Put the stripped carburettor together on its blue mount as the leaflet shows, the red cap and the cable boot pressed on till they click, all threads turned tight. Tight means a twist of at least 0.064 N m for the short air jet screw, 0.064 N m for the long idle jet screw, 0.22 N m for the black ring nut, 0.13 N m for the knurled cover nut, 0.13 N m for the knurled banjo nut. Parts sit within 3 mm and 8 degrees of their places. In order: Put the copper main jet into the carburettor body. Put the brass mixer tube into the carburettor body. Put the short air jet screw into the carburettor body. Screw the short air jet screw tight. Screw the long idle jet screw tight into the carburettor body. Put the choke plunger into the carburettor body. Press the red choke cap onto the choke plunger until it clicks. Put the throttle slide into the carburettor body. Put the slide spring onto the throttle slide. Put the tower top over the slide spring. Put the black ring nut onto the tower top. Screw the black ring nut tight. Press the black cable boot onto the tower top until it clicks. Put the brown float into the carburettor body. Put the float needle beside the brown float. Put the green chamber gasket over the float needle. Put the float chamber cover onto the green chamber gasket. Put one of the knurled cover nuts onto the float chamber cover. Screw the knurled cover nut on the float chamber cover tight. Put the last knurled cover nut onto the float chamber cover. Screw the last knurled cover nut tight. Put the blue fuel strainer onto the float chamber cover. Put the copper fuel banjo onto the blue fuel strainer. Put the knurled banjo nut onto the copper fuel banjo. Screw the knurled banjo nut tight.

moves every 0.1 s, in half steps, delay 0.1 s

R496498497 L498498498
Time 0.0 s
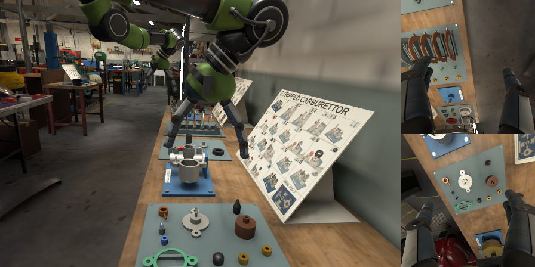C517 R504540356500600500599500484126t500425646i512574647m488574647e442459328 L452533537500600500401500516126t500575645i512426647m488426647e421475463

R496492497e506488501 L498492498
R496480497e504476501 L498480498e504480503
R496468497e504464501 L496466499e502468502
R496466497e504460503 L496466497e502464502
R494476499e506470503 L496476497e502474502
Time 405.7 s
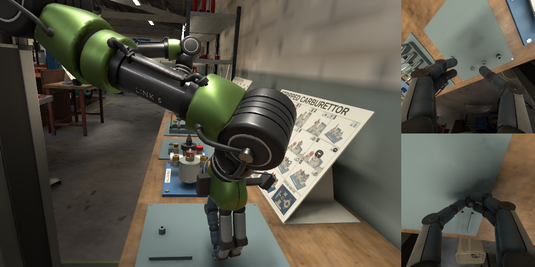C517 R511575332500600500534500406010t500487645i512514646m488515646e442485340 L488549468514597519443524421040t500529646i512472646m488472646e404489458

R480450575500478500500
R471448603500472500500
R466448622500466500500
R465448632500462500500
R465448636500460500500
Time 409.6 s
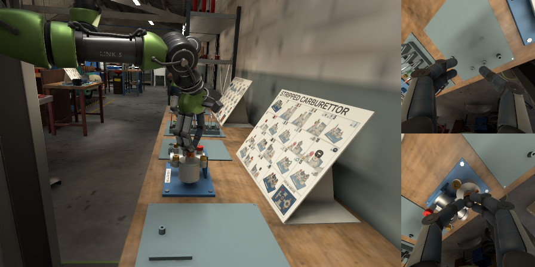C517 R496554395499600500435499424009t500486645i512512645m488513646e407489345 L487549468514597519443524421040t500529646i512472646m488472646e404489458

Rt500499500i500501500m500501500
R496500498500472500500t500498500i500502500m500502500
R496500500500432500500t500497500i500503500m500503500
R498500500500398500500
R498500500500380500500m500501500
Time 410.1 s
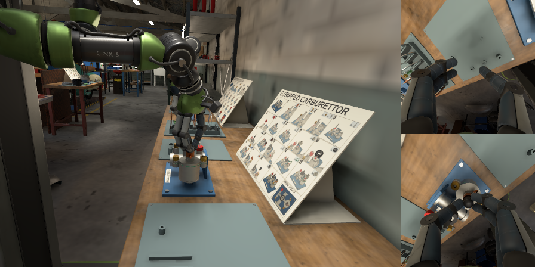C517 R496554395500600499453499412016t500482646i512514645m488516646e410489346 L488549468514597519443524421040t500529646i512472646m488472646e405489458

R498498502502370500500
R498498502502364500500
R498498500502362502500
R498498498500362502500t500499500i500501500
R498496498500382502500t500505500i500498501m500496501
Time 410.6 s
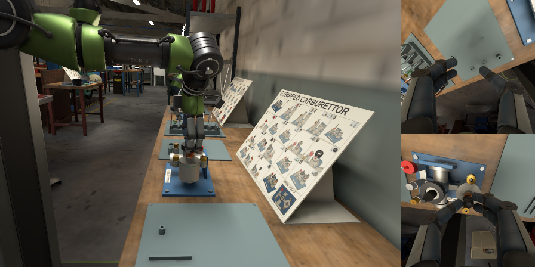C517 R496554395501600500552499415017t500482646i512516646m488517646e425488352 L487549468514597519443524421040t500529646i512472646m488472646e404489458

R498498500500426502500
R498500500t500506500i500497501m500496500
Rt500500499i500496500
R498502498498516500500i500495500m500499499
R498502498498562500500t500505498i500499499m500497499
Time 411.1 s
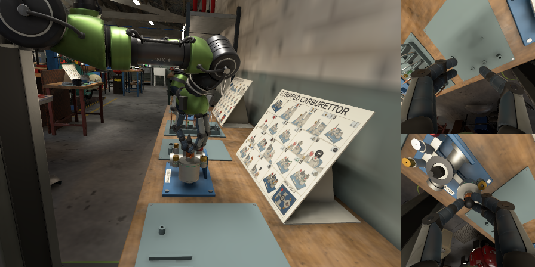C517 R496554395500600500583500444013t500484646i512513647m488514647e430488354 L487549468514597519443524421040t500529646i512472646m488472646e404489458

R498502500500604500500t500511497i500496498m500494498
R498500500500630500500t500515495i500494497m500490497
R500498498500636500500t500515494i500492497m500489496
R500498498500638498500
R500498498502636498500i500492497
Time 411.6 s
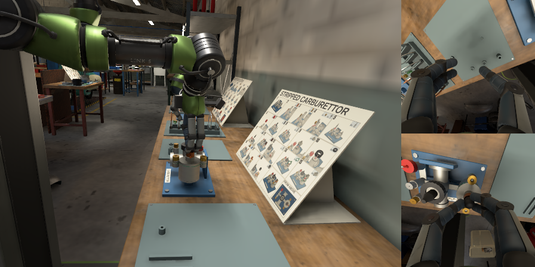C517 R496555395499600499513499401009t500486645i512512646m488513647e416489349 L487549468514597519443523421040t500529646i512472646m488472646e404489458

R500498496502630496500
R500498496502618496500
R498498498502578496500
R498498500500538496500
R498498500500512498500
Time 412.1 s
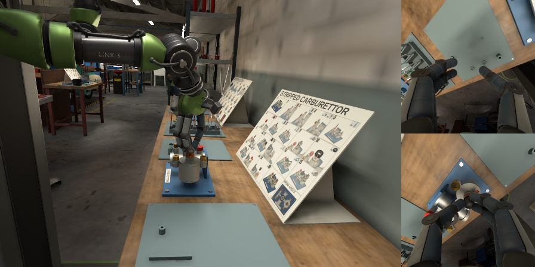C517 R496555395500600500434500425009t500486645i512511646m488513647e407489345 L487549468514597519443524421040t500529646i512472646m488472646e404489458

hold
hold
R498496498t500510496i500494498m500492497
R498496498500494500500t500503499i500498499m500497499
R498496498500460500500t500499500i500501500m500501500
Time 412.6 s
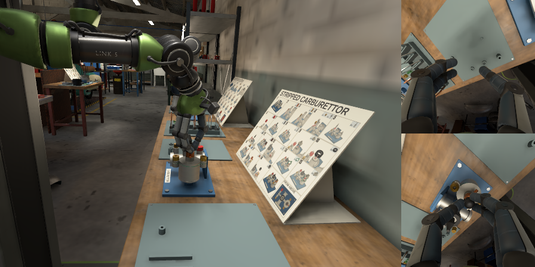C517 R496555395500600500433500426010t500485646i512512646m488513647e407489345 L488549468514597519443524421040t500529646i512472646m488472646e404489458

R496496500500422500500t500498500i500502500m500502500
R496498500500392500500t500498500i500503500m500504500
R496498500500376500500t500498500i500504500m500504500
R498498500502366500500t500499499i500503500
R498498502502362500500t500499499
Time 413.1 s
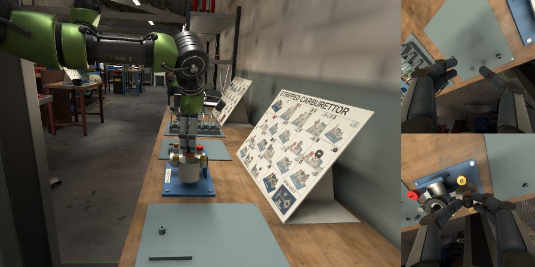C517 R496554395501600499507499400018t500481646i512516646m488518647e416489349 L487549468514597519443524421040t500529646i512472646m488472646e404489458

R498498500502362502500
R498498500500364502500t500501500m500498500
R498498500500394502500t500504500i500496500m500494499
R496500500500440502500
Rt500504500i500496500m500495500
